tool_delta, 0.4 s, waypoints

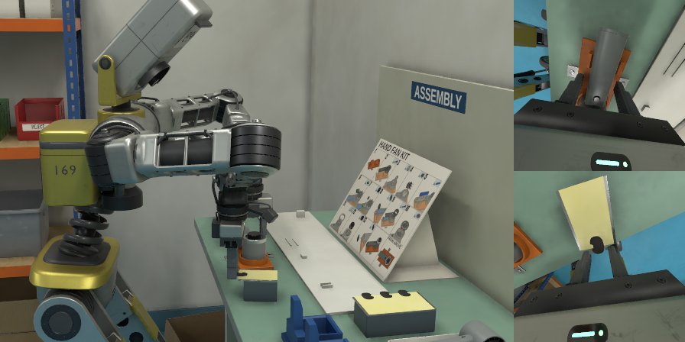R -48 543 1376, 0 100 0, -4 0 -100, 32. L -15 562 1622, 0 100 0, 98 0 22, 56. Base. Camera 604, 0 23 97, 100 -1 0

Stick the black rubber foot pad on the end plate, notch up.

R500500500500500500485 L500500500500500500473 B500500500
